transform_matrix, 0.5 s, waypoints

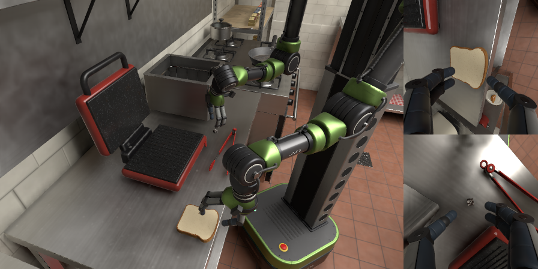R 418 -211 66, 0 3 -100, 3 100 3, 50, tips 0 -34 146, 12 33 146, -12 33 146. L 643 204 64, 37 -38 -85, -60 60 -53, 57, tips 0 38 145, 12 -36 146, -12 -36 146. Camera 871 575 703, -35 -70 -62, -90 44 1
right matrix: -1.000 0.030 0.003 0.418 0.030 0.999 0.035 -0.211 -0.002 0.035 -0.999 0.066; gripper: 0.050; thumb: 0.000 -0.034 0.146; index: 0.012 0.033 0.146; middle: -0.012 0.033 0.146
left matrix: -0.708 -0.602 0.370 0.643 -0.706 0.600 -0.377 0.204 0.005 -0.528 -0.849 0.064; gripper: 0.057; thumb: 0.000 0.038 0.145; index: 0.012 -0.036 0.146; middle: -0.012 -0.036 0.146

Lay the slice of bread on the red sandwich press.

right matrix: -1.000 0.026 0.001 0.413 0.026 1.000 0.004 -0.214 -0.001 0.004 -1.000 0.061; thumb: 0.000 -0.034 0.145
left matrix: -0.708 -0.602 0.369 0.642 -0.706 0.600 -0.377 0.204 0.005 -0.528 -0.850 0.065; index: 0.012 -0.036 0.147; middle: -0.012 -0.036 0.147
